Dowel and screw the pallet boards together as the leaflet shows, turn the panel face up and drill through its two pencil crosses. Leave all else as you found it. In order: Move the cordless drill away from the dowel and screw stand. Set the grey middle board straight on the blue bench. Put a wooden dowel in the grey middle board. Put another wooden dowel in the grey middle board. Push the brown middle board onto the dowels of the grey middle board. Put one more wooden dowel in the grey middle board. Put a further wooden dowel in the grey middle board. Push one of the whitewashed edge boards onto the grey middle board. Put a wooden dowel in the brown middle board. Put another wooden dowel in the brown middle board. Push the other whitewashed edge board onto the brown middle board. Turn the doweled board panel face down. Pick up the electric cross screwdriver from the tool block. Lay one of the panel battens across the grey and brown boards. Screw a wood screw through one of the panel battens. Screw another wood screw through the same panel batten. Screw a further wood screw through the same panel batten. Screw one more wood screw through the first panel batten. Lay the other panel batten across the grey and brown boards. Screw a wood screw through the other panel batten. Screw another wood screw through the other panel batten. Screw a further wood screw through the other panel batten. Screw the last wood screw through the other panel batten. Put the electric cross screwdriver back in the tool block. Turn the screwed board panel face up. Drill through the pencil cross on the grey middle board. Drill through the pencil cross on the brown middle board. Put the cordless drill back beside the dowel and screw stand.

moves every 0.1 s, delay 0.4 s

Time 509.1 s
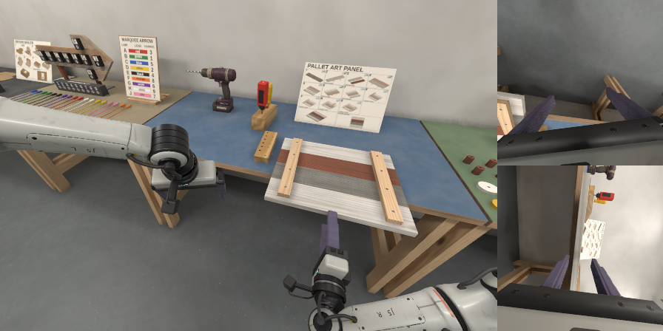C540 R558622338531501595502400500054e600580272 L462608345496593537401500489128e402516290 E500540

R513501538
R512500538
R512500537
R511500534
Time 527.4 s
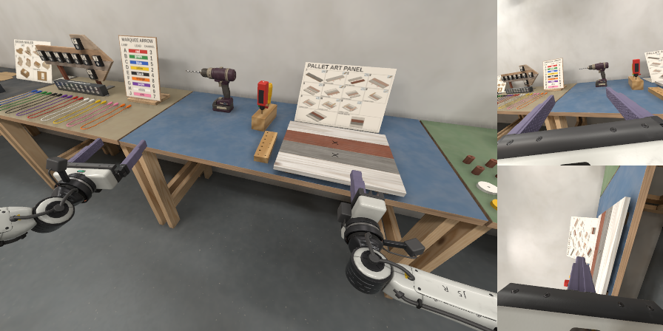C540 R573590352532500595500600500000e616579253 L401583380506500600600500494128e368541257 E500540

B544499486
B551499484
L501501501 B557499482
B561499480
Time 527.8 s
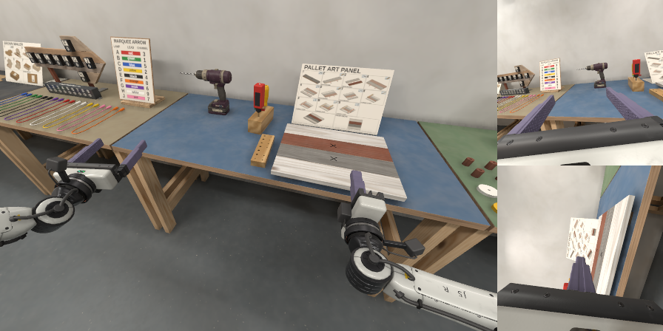C540 R572590352532500595500600500000e616579251 L401583380506500600600500494128e367541255 E500540

L501501501 B564499479
R501500500 B566499478
B567498478
B567498479
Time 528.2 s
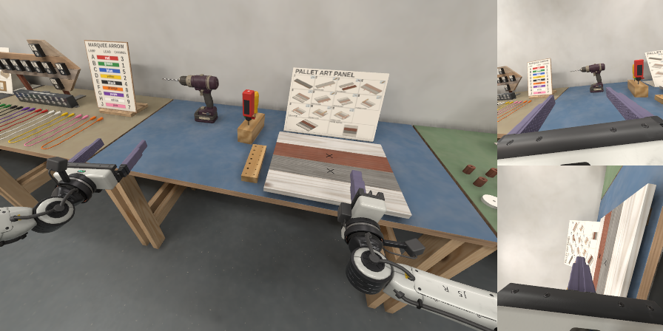C540 R573590352532500595500600500000e616579250 L402583380506500600600500494128e367541253 E500540

B566499479
B562499480
B557499481
L499499499 B552499483
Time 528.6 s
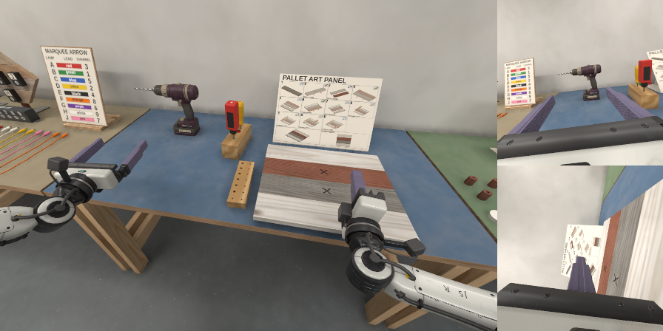C540 R573590352532500595500600500000e616579250 L402583380506500600600500494128e367541252 E500540

L499499499 B546499485
R499500500 B538500488
B530500490
B521500493
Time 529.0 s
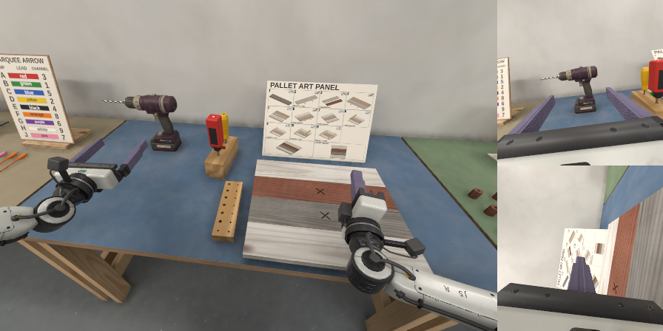C540 R573590352532500595500600500000e617579252 L402583380506500600600500494128e368541257 E500540

R500499499 B512500496
hold
hold
hold
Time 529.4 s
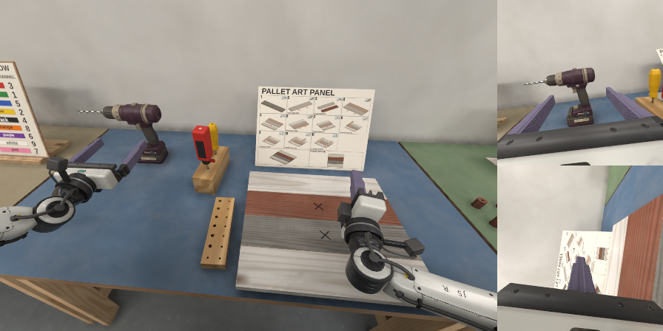C540 R573590352532500595500600500000e616579252 L401583380506500600600500494128e368541255 E500540

hold
hold
hold
L497500499500500500468
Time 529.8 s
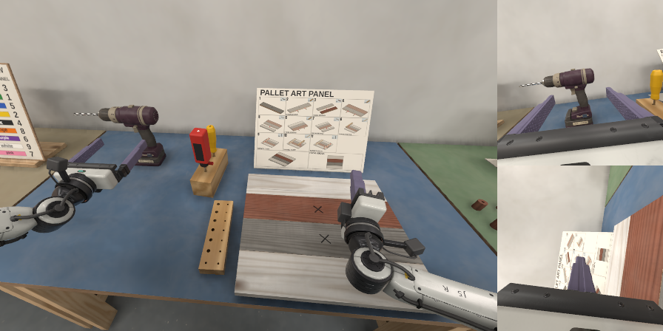C540 R572590352532500595500600500000e617579253 L401583380506500600600500494128e368541257 E500540

L495500499
L496500499
hold
hold
hold
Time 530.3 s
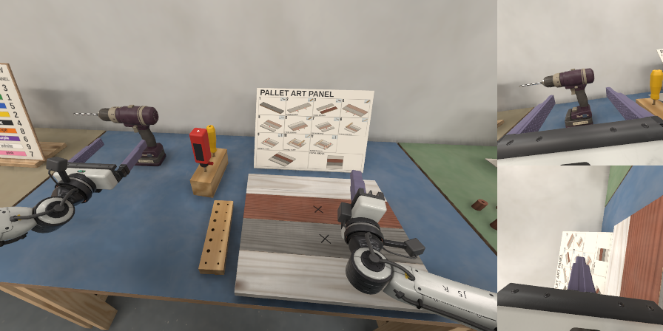C540 R572590352532500595500600500000e616579253 L401583379506500600600500494128e367541257 E500540

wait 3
L502506521500498500496
L503512542500496500500
L504513549500496500500
L503511546500497500500e530509540
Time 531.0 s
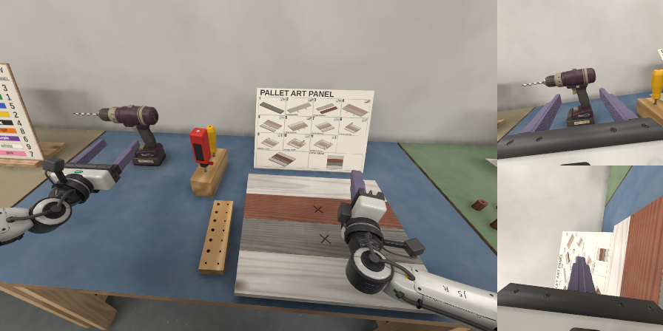C540 R572590352532500595500600500000e617579253 L400583379506500600600500494096e367541256 E500540

L502507543500498500500
L501504541
L500503536
L500501532
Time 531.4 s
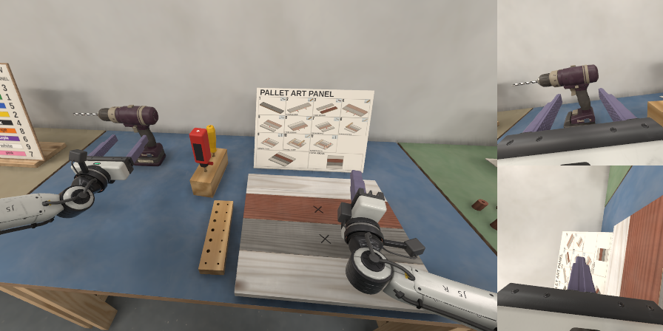C540 R572590352532500595500600500000e616579252 L401587394502500600600500498092e375545269 E500540

L500500524
L499500515
L499500507
L500501502500499500500
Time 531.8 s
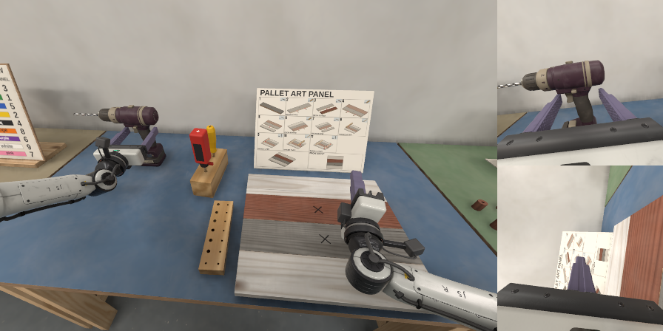C540 R572590352532500595500600500000e616579253 L402589412501499600600500499092e388549282 E500540

hold
L499500500500500500482
hold
hold
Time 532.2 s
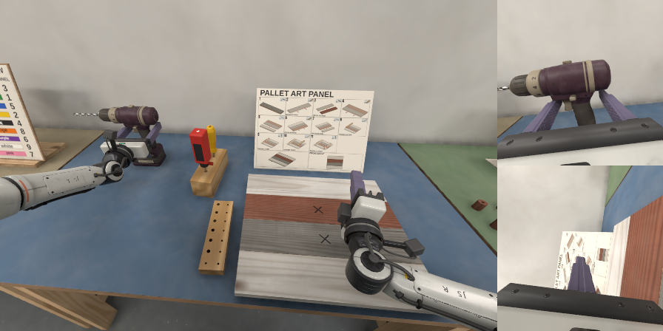C540 R572590352532500595500600500000e616579253 L402589419501499600600500499092e394552287 E500540

hold
hold
hold
hold
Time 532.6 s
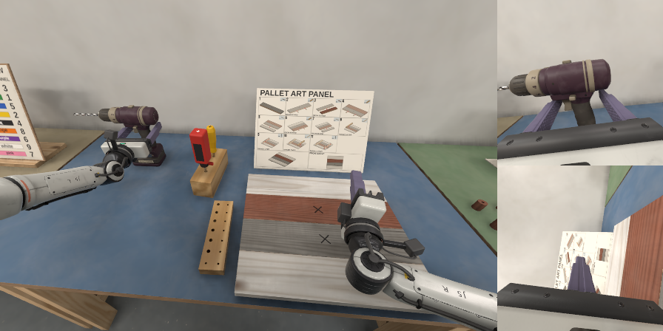C540 R572590352532500595500600500000e616579253 L402589419500499600600500500092e395552287 E500540

hold
L501500500500500500493
hold
hold
hold
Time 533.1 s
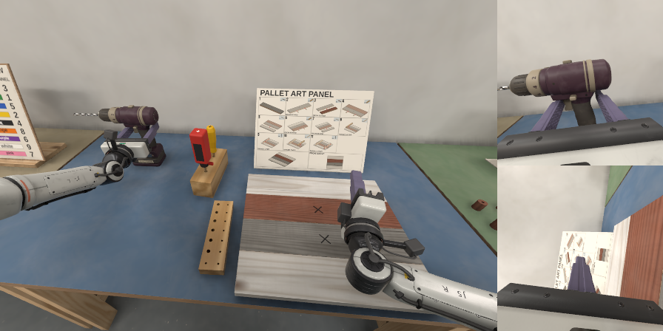C540 R573590352532500595500600500000e616579253 L402589419500499600600500500074e394552287 E500540

L502500500500500500496
hold
hold
hold
L501500500500500500496
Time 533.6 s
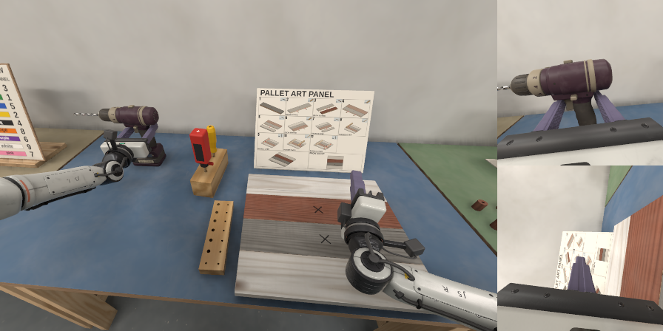C540 R573590352532500595500600500000e617579253 L401589419500499600600500500067e395552287 E500540

hold
hold
L500500500500500500490
L500500500500500500490
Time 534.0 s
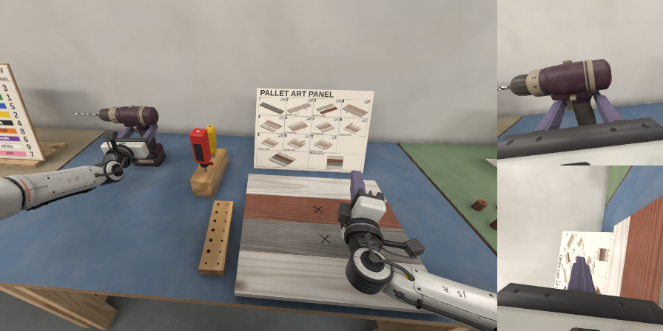C540 R573590352532500595500600500000e617579253 L402589419500499600600500500065e395552287 E500540

L499500500500500500490
L499500500500500500490
L499500500500500500490
hold
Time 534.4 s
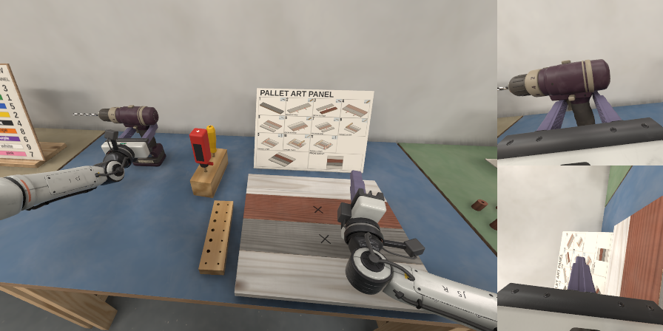C540 R572590352532500595500600500000e616579253 L402589419501499600600500499059e395552287 E500540

hold
hold
hold
hold
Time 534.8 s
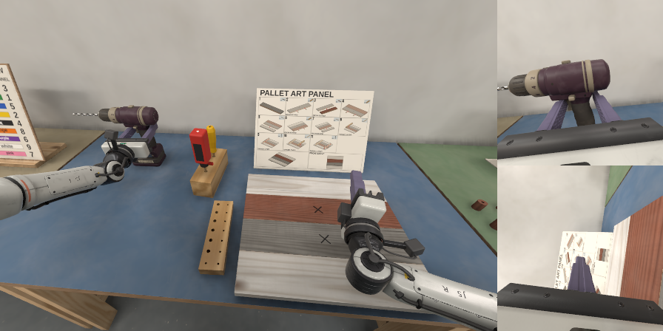C540 R572590352532500595500600500000e616579253 L402589419501499600600500499059e395552287 E500540

hold
hold
hold
hold
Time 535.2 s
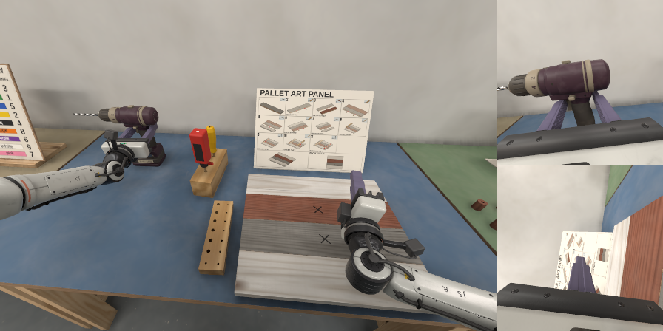C540 R572590352532500595500600500000e616579253 L402589419501499600600500499059e395552287 E500540

hold
hold
hold
hold
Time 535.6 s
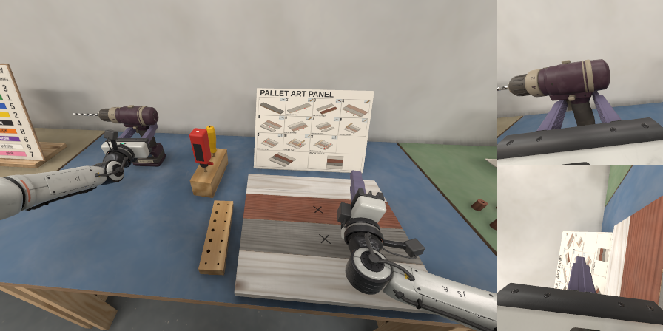C540 R572590352532500595500600500000e616579253 L402589419501499600600500499059e394552287 E500540

hold
hold
hold
hold
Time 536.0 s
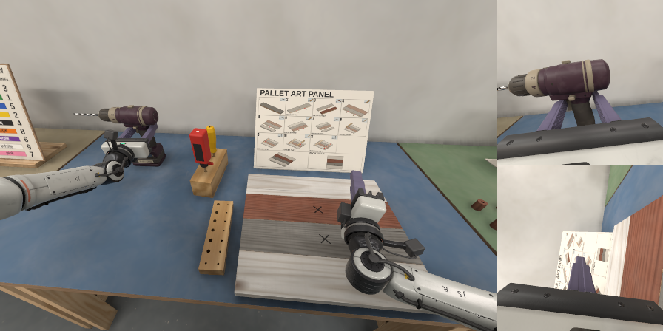C540 R572590352532500595500600500000e616579253 L402589419501499600600500499059e394552287 E500540

hold
hold
hold
hold
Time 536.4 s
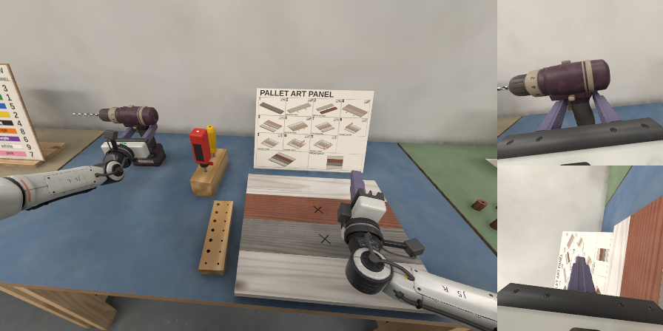C540 R572590352532500595500600500000e616579253 L402589419501499600600500499059e394552287 E500540

hold
hold
hold
hold
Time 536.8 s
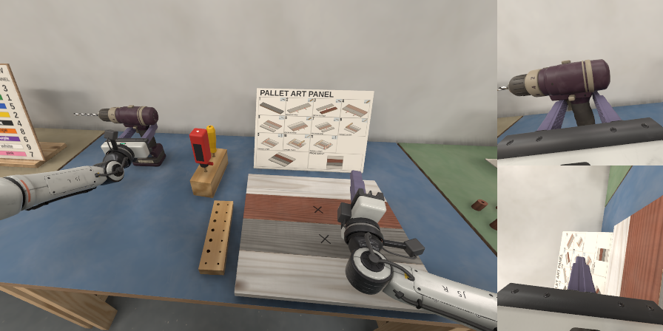C540 R572590352532500595500600500000e616579253 L402589419501499600600500499059e394552287 E500540

hold
hold
hold
hold
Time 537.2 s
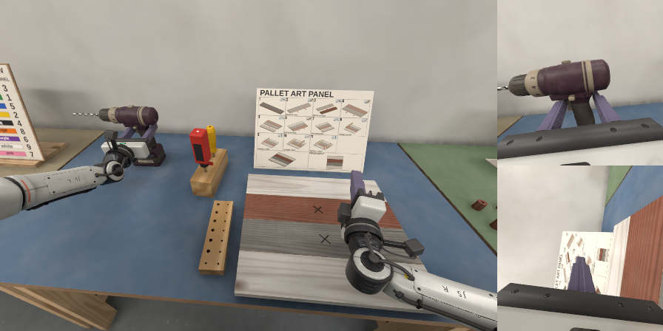C540 R572590352532500595500600500000e616579253 L402589419501499600600500499059e394552287 E500540

hold
hold
hold
hold
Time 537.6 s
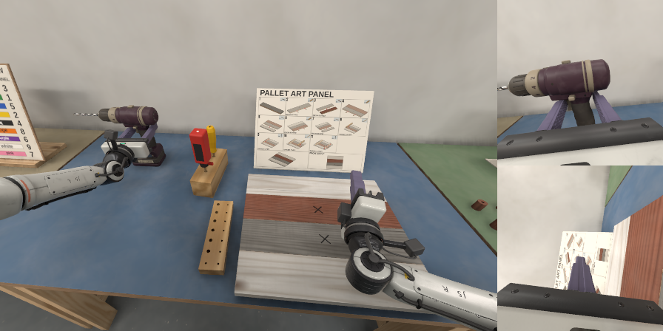C540 R572590352532500595500600500000e616579253 L402589419501499600600500499059e394552287 E500540

hold
hold
hold
hold
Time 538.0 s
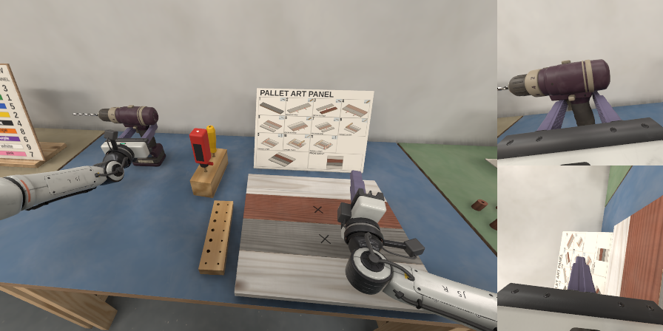C540 R572590352532500595500600500000e616579253 L402589419501499600600500499059e394552287 E500540

hold
hold
hold
hold
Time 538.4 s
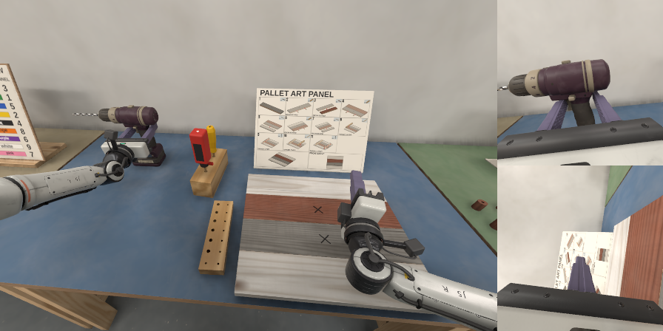C540 R572590352532500595500600500000e616579253 L402589419501499600600500499059e394552287 E500540

hold
hold
hold
hold
